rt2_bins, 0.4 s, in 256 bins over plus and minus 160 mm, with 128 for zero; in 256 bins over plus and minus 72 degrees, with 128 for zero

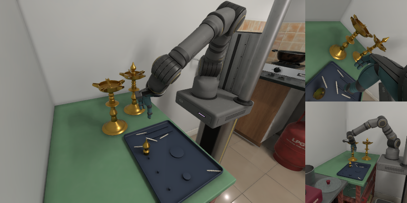R 463 78 178, 0 0 -100, -5 -100 0, 56, tips 12 4 104, 18 74 105, 4 73 105. Base. Camera 664 483 467, -44 -76 -48, -88 48 4

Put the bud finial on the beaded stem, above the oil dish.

0 138 156 81 128 128 152 77 128 128 128 128 128 128 128 128 128 128 128 128
